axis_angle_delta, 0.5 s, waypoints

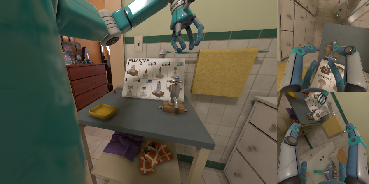R 382 -349 473, 42 82 -40, 91 -41 11, 126, tips 0 -73 123, 72 0 123, 0 72 123, -72 0 123. L 502 280 305, 6 -35 -93, -100 -8 -4, 47, tips 0 32 123, 28 0 123, 0 -28 123, -28 0 123. Head 55 19. Camera 131 76 259, 55 77 -33, 81 -58 0

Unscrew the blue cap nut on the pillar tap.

right position: 0.0 0.0 0.0
left position: 4.5 4.2 -8.9; rotation: 0.98 0.17 -0.11 21.2; gripper: 4.4; thumb: 0.0 -0.4 0.0; index: 0.1 0.0 0.1; middle: 0.0 -0.1 0.1; ring: -0.1 0.0 0.1
